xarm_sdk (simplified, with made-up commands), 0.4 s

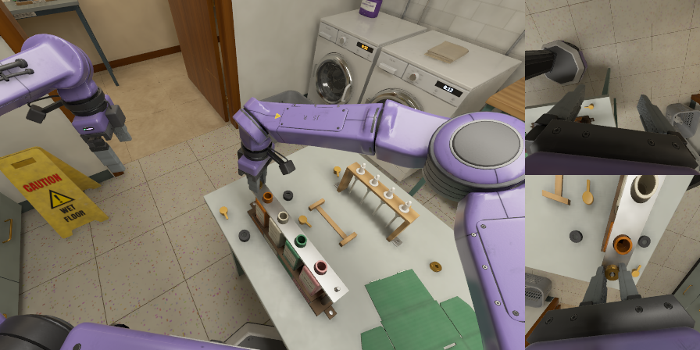R 492 73 150, 0 0 -100, -93 37 0, 24. L 465 401 257, 0 0 -100, 94 33 0, 94. Base. Camera 125 10 650, 62 8 -78, 13 -99 0
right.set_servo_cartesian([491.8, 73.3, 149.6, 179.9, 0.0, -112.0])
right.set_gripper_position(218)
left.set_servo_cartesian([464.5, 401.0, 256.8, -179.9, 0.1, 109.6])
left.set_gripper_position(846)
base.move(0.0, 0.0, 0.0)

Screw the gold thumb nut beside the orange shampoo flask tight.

right.set_servo_cartesian([491.8, 73.3, 149.5, 179.9, 0.0, -112.9])
right.set_gripper_position(326)
left.set_servo_cartesian([464.6, 400.9, 256.7, -179.9, 0.1, 109.6])
